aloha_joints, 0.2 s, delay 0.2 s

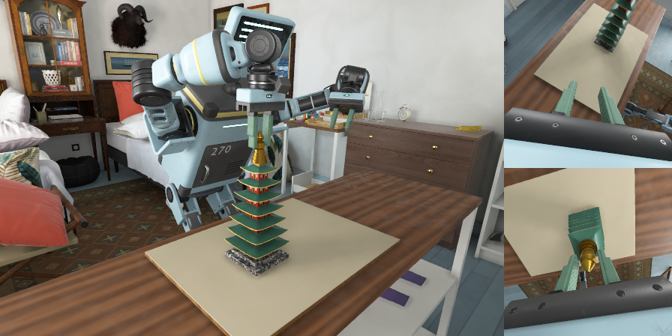R joints 153 35 -104 69 -67 105 33, 579 -277 321, -1 -1 -100, 1 -100 1, 33. L joints 144 49 -91 103 -60 62 -15, 532 122 314, 23 -63 -74, -94 -35 0, 37. Torso joints 362. Base. Camera 1113 -774 477, -72 64 -29, 66 75 2
[2.515, 0.851, -1.588, 1.789, -1.053, 1.085, -0.264, 0.34, 2.669, 0.602, -1.819, 1.205, -1.172, 1.830, 0.584, 0.30, 0.362, 0.000, 0.000, 0.000]

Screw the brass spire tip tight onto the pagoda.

[2.517, 0.851, -1.587, 1.788, -1.052, 1.086, -0.264, 0.34, 2.629, 0.610, -1.742, 1.204, -1.218, 1.865, -0.248, 0.30, 0.361, 0.000, 0.000, 0.000]
